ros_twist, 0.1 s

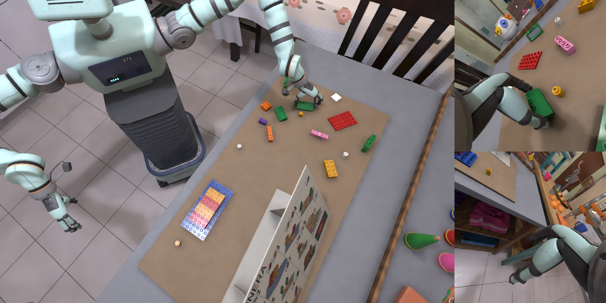R 543 -289 90, 0 0 -100, 100 0 0, 76, tips 12 -5 104, 17 84 105, 4 84 105. L 427 626 32, 0 0 -100, -57 -82 0, 70, tips 13 0 105, 18 -80 107, 3 -84 105. Base. Camera 877 150 819, -43 11 -90, 37 93 -6

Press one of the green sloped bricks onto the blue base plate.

right_twist: {linear: {x: 0.000, y: 0.000, z: 0.000}, angular: {x: 0.00, y: 0.00, z: 0.00}}
right_gripper: {position: 0.077}
right_thumb: {thumb_x: 0.000, thumb_y: 0.000, thumb_z: 0.000}
right_index: {index_x: 0.000, index_y: 0.000, index_z: 0.000}
right_middle: {middle_x: 0.000, middle_y: 0.000, middle_z: 0.000}
left_twist: {linear: {x: 0.005, y: 0.000, z: -0.006}, angular: {x: 0.00, y: 0.00, z: 0.00}}
left_gripper: {position: 0.064}
left_thumb: {thumb_x: 0.000, thumb_y: -0.025, thumb_z: -0.001}
left_index: {index_x: 0.000, index_y: 0.000, index_z: 0.000}
left_middle: {middle_x: 0.000, middle_y: 0.019, middle_z: 0.000}
cmd_vel: {linear: {x: 0.000, y: 0.000}, angular: {z: 0.00}}
